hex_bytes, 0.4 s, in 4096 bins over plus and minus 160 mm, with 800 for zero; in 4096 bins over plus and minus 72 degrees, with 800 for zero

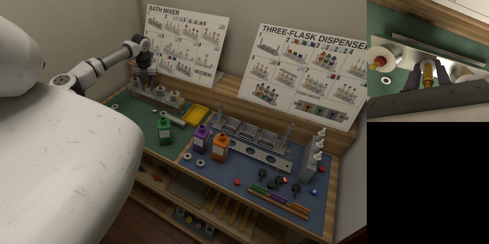R -185 594 872, 0 100 1, 100 0 1, 32. Camera 676, -1 69 72, 100 1 0

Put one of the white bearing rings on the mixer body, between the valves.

7FF80080D80080080097B
